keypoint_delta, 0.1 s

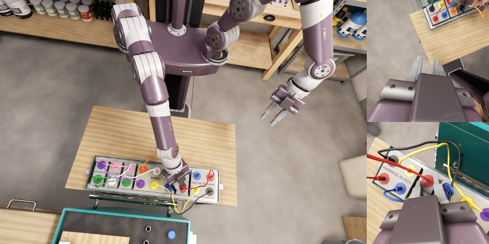R 77 808 77, 29 85 -44, -83 0 -55, 30. L 382 577 295, -27 90 -35, -79 1 62, 30. Base. Camera 873, 10 90 42, 99 -11 0

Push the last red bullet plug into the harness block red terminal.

R491465511501498498501498498 L500500500500500501500500501 B500500500
